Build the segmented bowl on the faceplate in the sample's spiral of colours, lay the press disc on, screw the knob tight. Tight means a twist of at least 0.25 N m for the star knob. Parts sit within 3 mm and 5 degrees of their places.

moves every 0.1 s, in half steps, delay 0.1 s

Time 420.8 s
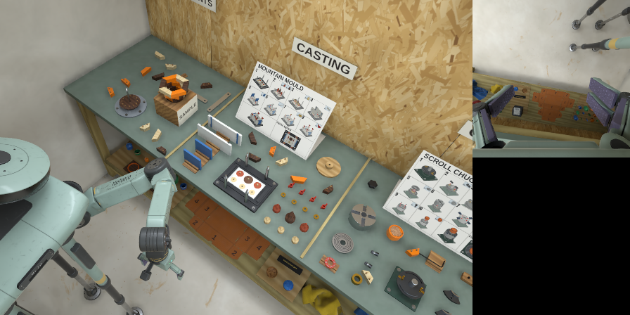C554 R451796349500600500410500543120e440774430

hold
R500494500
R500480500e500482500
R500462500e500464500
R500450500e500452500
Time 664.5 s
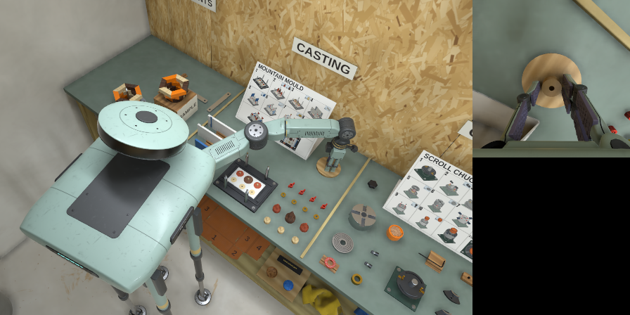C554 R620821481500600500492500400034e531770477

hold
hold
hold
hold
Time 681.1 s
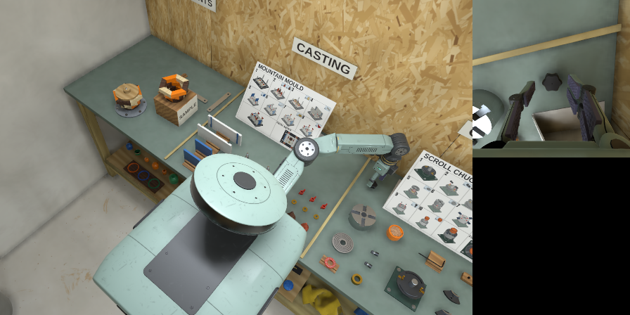C554 R665815458500600500577500564058e575760450

hold
hold
hold
R499500503
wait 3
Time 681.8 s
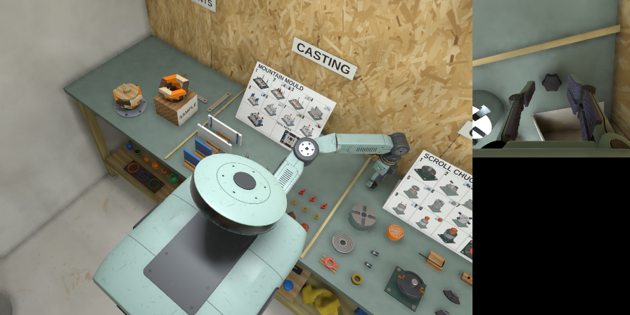C554 R665815459500600500577500564058e575760450

R500502500500506500500
R502502499500512500500
R502504499500522500500
R502506499500528500500
R500508500500534500500
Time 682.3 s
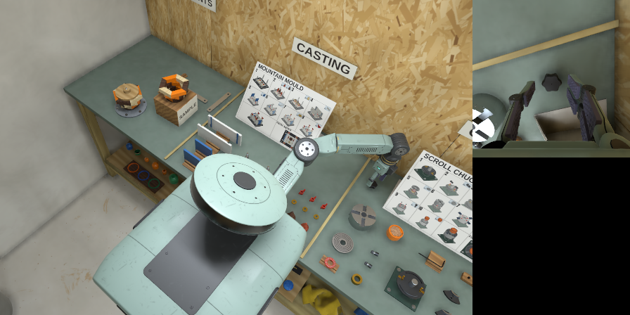C554 R665816458500600500584500555058e575761450

R501510502500538500500
R503512501500540500500
R502512499500538500500
R502514499500530500500
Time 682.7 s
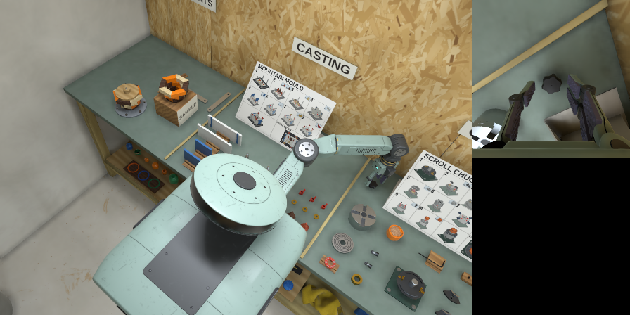C554 R666818458500600500596500528058e576763451

R500520500500520500494
R502522499500510500500
R500518500
R500510500
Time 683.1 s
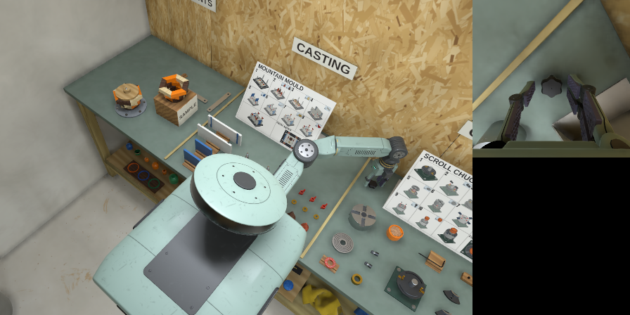C554 R666822458500600500598500518058e576765451

hold
hold
R500500500500500500478
hold
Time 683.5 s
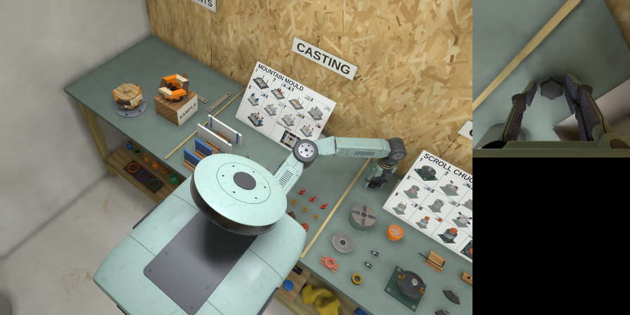C554 R666823459500600500598500518052e576765452

hold
hold
hold
hold
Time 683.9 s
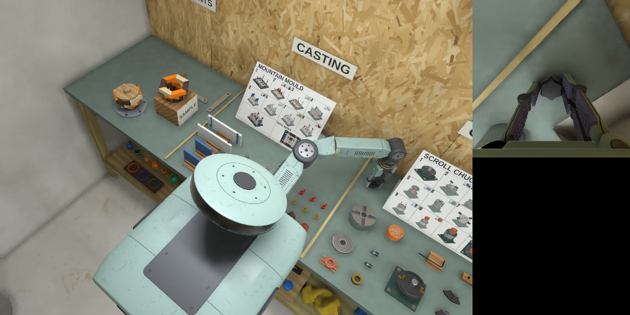C554 R666823459500600500598500518039e576765452

hold
hold
R500488500
R500472500
R494444501
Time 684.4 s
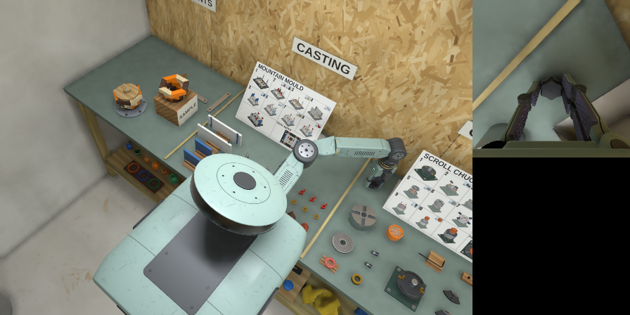C554 R666821459500600500598500518039e576764451

R483420503500502500500
R466402509500504500500
R447396517501506502500
R433406521501508502500
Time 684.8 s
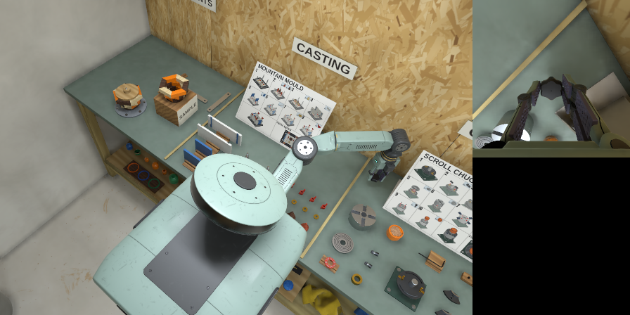C554 R661805460501600500599499516039e570755451

R428422521500508500500
R436450518498508501500
R450478514498506501500
R472500508
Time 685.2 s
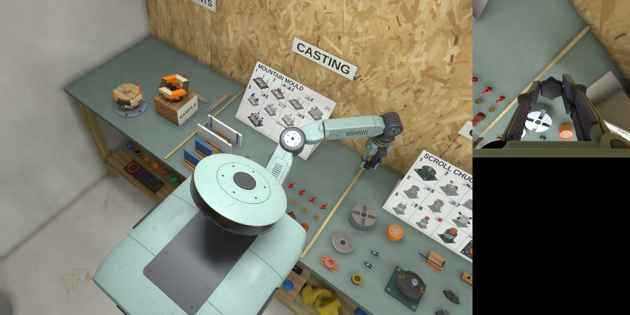C554 R647791464501600500599499511039e558749454

R488510503
R497510499
hold
hold
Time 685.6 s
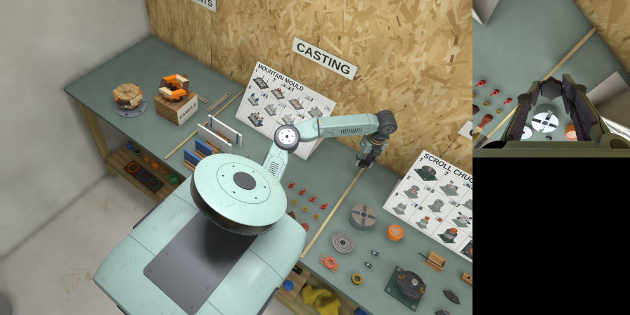C554 R645792464500600500600500510039e556749455

hold
B500501500
B500504500
B499509500
B498514500
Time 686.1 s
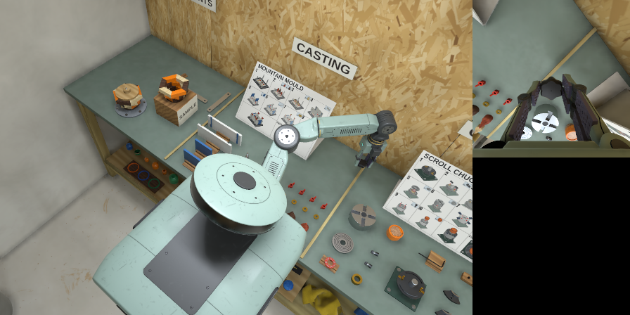C554 R644792465500600500600500510039e555749456

B498518500
B498522500
B498526500
B497530500
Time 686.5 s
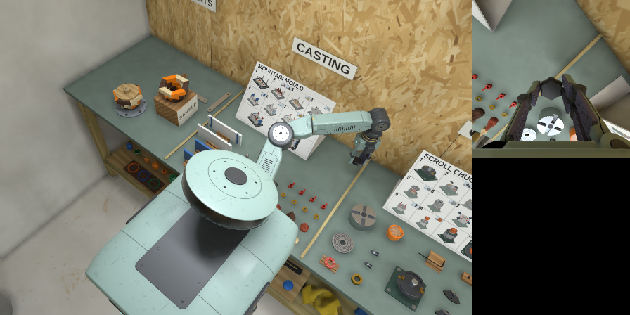C554 R637792469500600500599500510039e548749461

B496533500
B496536500
B496539500
B496542500
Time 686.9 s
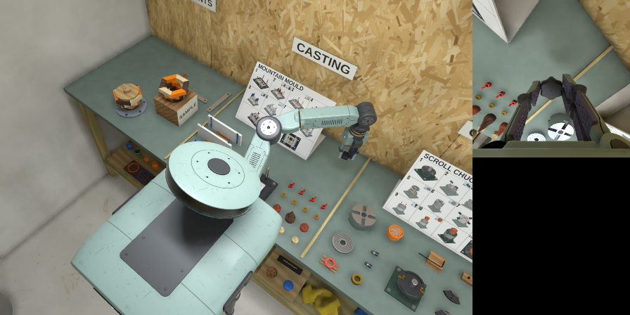C554 R625792476500600500600500510039e535749469

B496544500
B495545500
B495546500
B495547500
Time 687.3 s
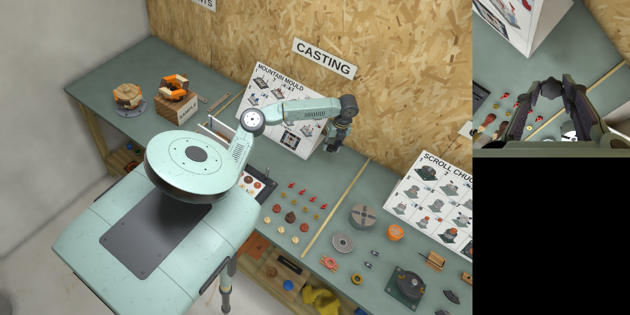C554 R610792486500600500600500510039e519749478

B496546500
B495546500
B495544500
B495543500
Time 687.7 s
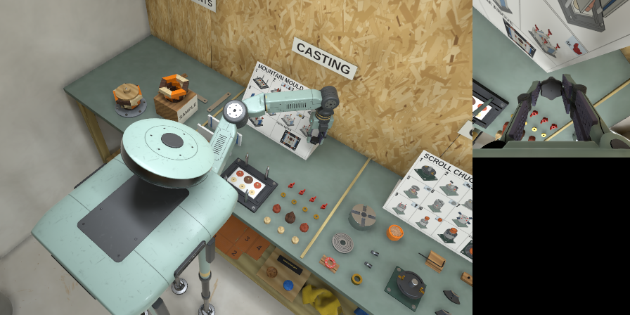C554 R591792497500600500599500510039e503749488

B496541500
B496540500
B497537500
B497534500
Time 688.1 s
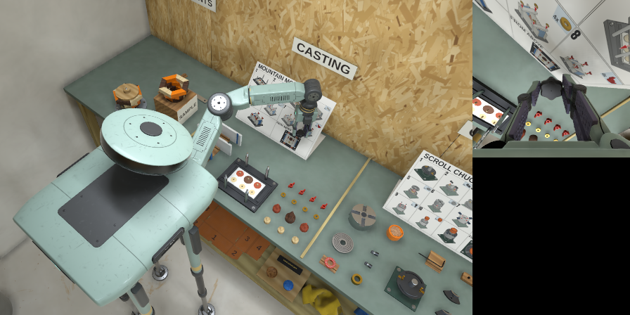C554 R577792506500600500599500510039e489749497

B497530500
B497526500
B498522500
B498518500
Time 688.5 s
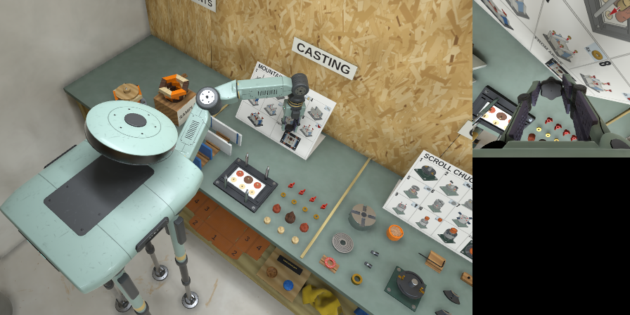C554 R568792512501600500599499510039e480749503

B498514500
B499509500
hold
hold
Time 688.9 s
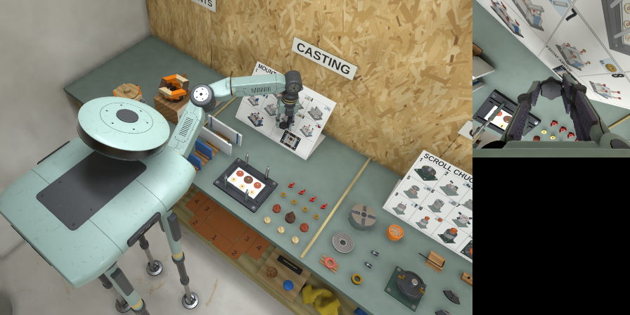C554 R564792514501600500600499510039e476749505

hold
hold
hold
hold
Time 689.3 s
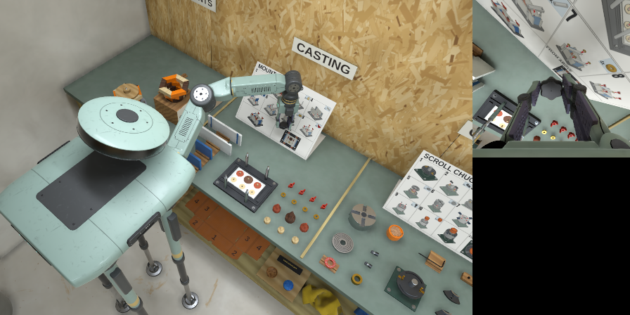C554 R565792514500600500599500510039e476749505

hold
R500486500
R497468502500498500500
R479446508500492500500
R455432518500482500500
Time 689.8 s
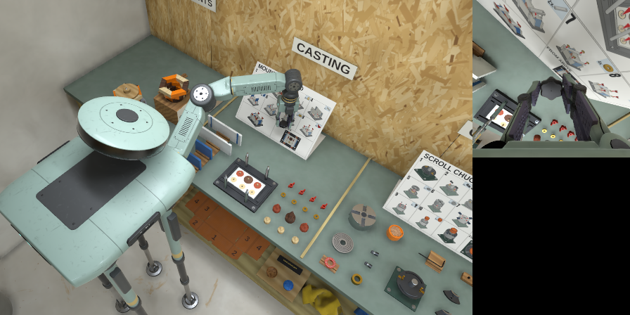C554 R563786515500600500599500512039e476746504

R422434534500466500500e436472507
R396446545500456500500e416486519
R385464550498450501500e401492519
R376472551498448501500
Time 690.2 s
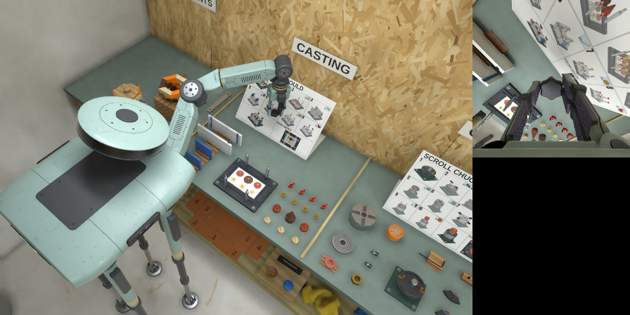C554 R544775523501600501592499539039e459742507

R373478550498446501500
R376484546498448501500e398504507
R372490548498446501500e399514504
R374494547498446501500e401508493
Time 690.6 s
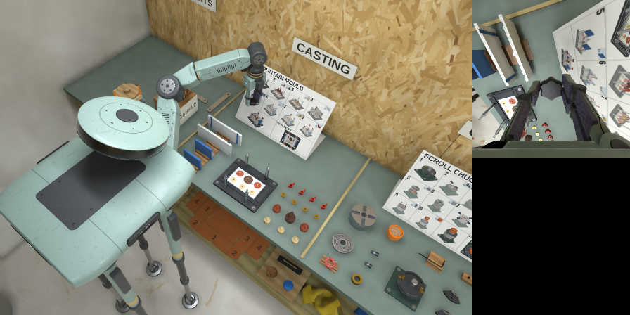C554 R522771531501600500574499567039e437742507

R372494544499446503500e401498481
R369494543499446503500
R371498542498446501500
R370500541498446501500
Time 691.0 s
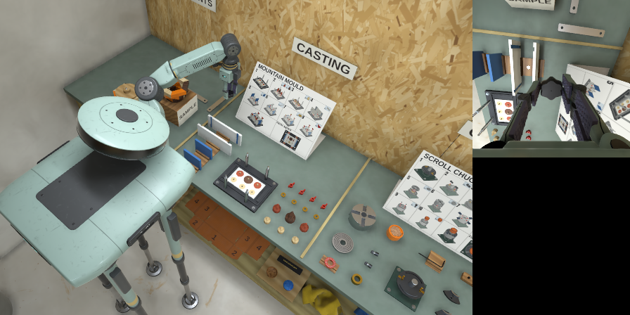C554 R492770542501600500539500592039e417741502

R372500537498448501500e421512471
R369500536501446502500e424526476
R368504537500446500500e429536480
R369504536498446501500e438534480
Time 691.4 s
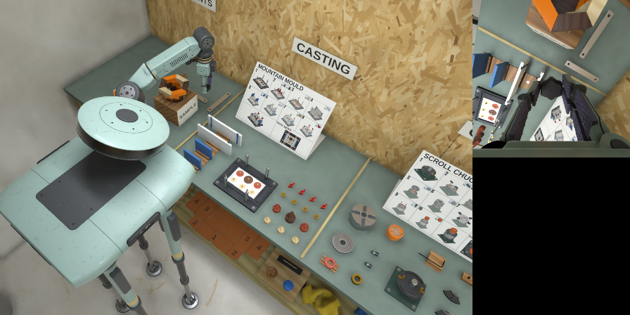C554 R469770548501600500507499600039e401746497

R372504532498446501500e445526475
R369504532499446503500e448516469
R368506530501446502500e452518471
R370508529501448502500e456516471
